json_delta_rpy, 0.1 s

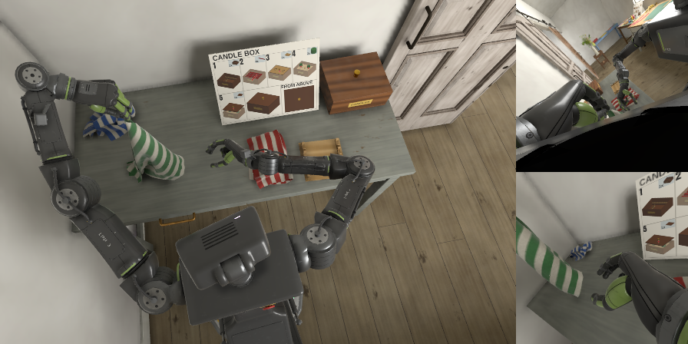R 452 14 978, 0 89 -46, 100 0 0, 40, tips 15 19 125, 24 74 126, 6 74 125, -10 40 66, -22 40 59. L 508 209 1262, -7 -30 -95, 20 93 -30, 0, tips 16 -47 122, 23 -53 126, 6 -49 122, -10 -43 56, -22 -42 51. Base. Camera -54 -41 2052, 36 -8 -93, -25 -97 -2

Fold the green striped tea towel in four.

{"right": {"position": {"x": 0.1, "y": 0.3, "z": -0.1}}}
